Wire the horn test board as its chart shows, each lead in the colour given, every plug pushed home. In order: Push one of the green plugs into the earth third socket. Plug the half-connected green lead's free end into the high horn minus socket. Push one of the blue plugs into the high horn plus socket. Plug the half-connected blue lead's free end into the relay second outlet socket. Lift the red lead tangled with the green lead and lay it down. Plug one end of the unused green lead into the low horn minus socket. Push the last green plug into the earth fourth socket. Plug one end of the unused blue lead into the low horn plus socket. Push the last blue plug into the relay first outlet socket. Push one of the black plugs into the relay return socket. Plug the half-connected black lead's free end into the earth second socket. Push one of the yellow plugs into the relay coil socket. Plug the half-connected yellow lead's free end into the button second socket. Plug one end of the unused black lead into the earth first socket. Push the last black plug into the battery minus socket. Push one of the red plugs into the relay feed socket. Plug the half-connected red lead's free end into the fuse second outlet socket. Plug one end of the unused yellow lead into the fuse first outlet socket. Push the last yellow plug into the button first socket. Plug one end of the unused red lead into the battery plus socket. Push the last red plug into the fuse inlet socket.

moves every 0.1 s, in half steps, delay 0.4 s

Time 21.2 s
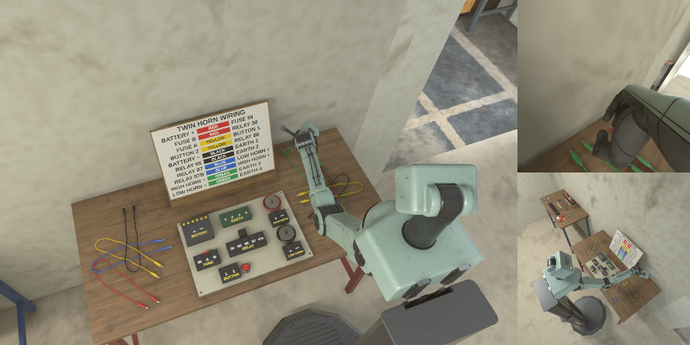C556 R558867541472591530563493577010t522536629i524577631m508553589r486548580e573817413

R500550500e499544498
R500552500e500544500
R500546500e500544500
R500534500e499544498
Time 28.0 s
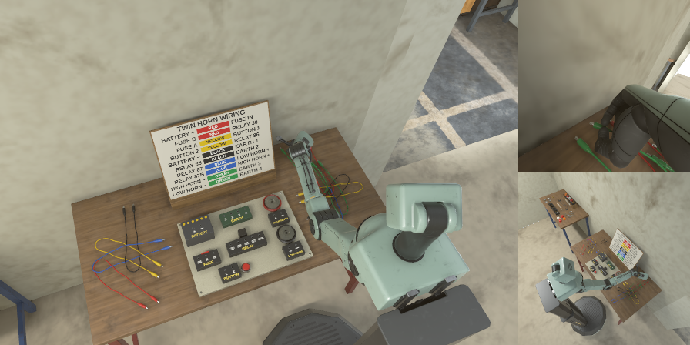C556 R555885544472591531563493577000t522542629i525564631m508553580r486550571e572832415

R525424458532496535500t501507497i501493496m500500499
R526420455534496539500t501508497i501492496
R528416454535496541500t501509496i501491495r500501499
R528416454536494540500t502510496i502490494
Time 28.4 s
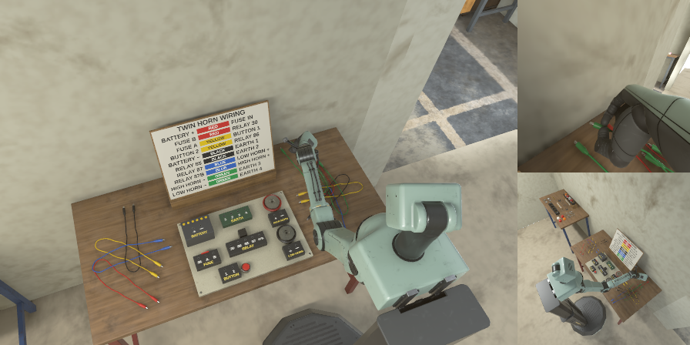C556 R557875539459581542563492577000t522542628i525564631m508554577r486551568e578841402

R527416457535494538500m500500499
R527416457533494537500
R524416459529496534500
R520414460527496531500
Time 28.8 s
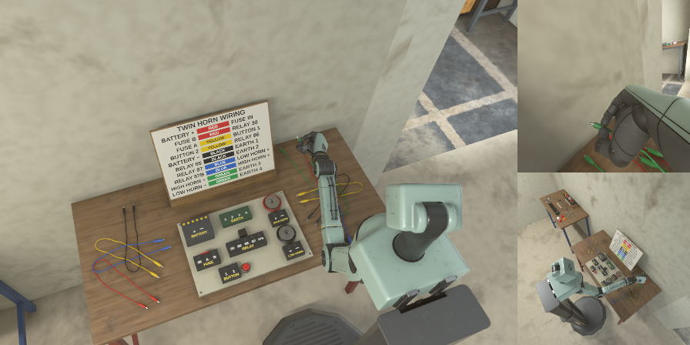C556 R562856530438554557563491577000t522542629i525564631m508554576r486552568e584849386

R517412459524496528500
R516412462522496525500
R513412464520496521500
R515414463518496522500
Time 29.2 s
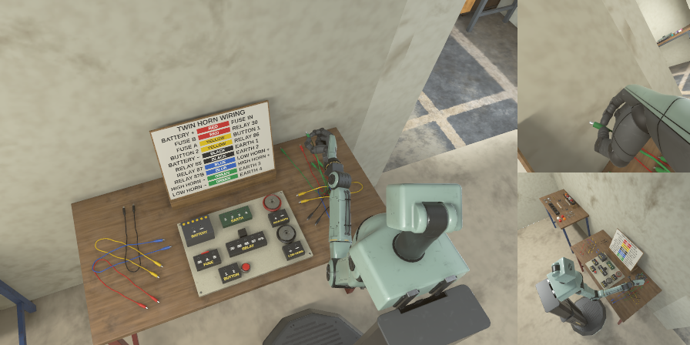C556 R567837520426522564563490577000t522542629i526564632m508554575r486552567e586852376

R515412463518496522500
R513412464517496520500
R513412464517498520500t502509496i501491494
R513414464517498520500t501508496i500492495
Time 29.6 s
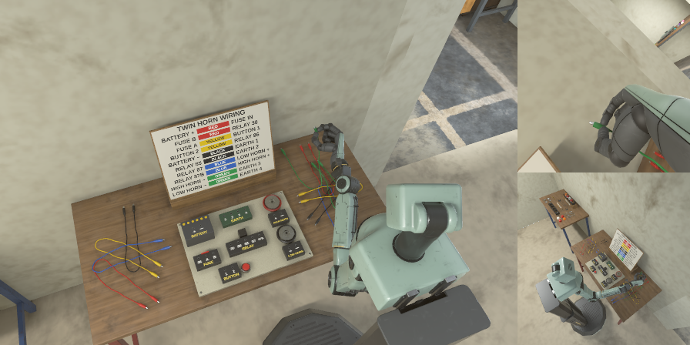C556 R571816512423499563563489577000t522542629i526564632m508554575r486552567e587853372

R511414465517496520500t502509496i501491495
R509414470516496519500t502510495i501490494
R508416476514498513500
R505420484509498509500t501509496i500491494
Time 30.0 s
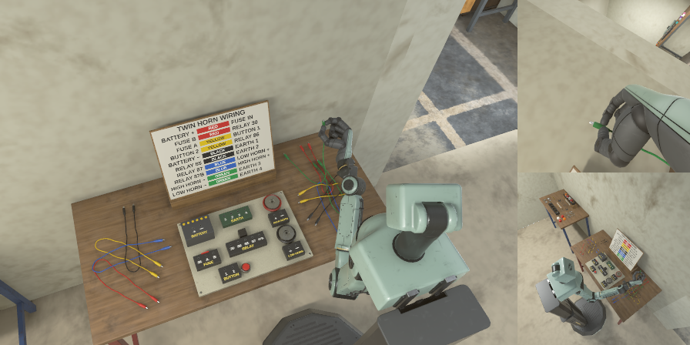C556 R574796504423479561563490577000t522542629i526564631m508554575r486552567e587853370

R502422490t502508496i501492495
R499422494504500503500t502509496i502491495
R498424496t502510495i502490494
R496426497t501509496i501491495
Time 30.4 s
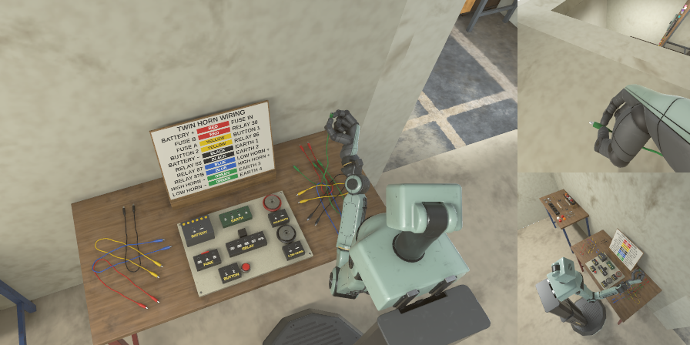C556 R576777497425464556563489577000t522542629i525564631m508554575r486552567e588852373

R496424497t501506497i500494496
R497426499i501493496
R496424497i501494496
R498424496t501505498i501495497
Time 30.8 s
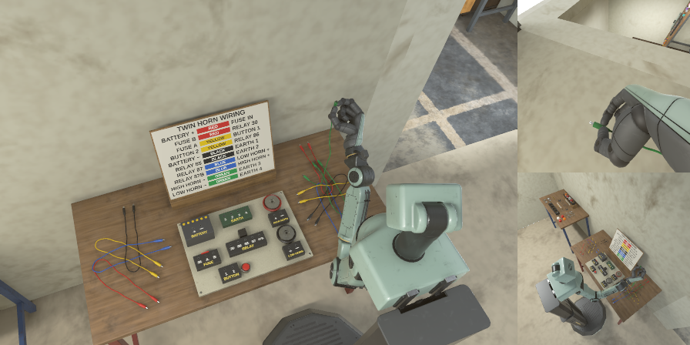C556 R576760496426462555563489577000t522542629i525564631m508554575r486552567e589849384

R498424496
R498426496i501494497
R496426497i501495497
R497434499500498500500
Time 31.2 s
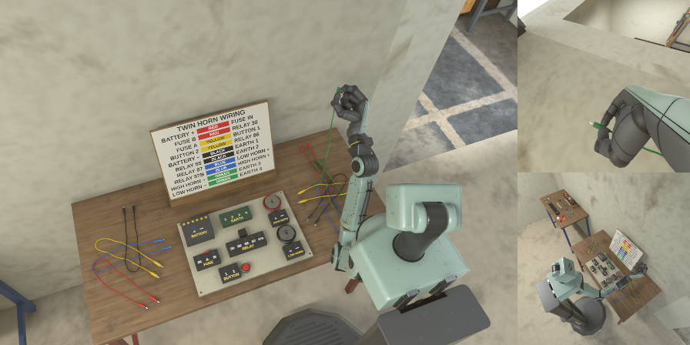C556 R575744496426462555563488577000t522542629i525564631m508554575r486552567e591844397

R497444499
R499458498
R499474498
R499488498
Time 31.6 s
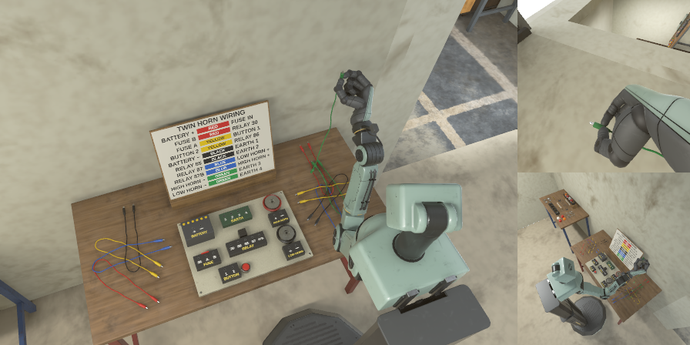C556 R575727495426462555563488577000t522542629i525564632m508554575r486552567e593835411

hold
hold
hold
hold
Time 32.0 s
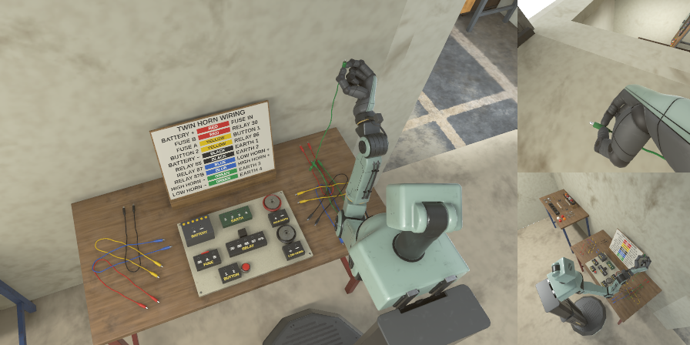C556 R574720495425462554562489578000t522542629i525564631m508554575r486552567e593831416

hold
hold
hold
hold
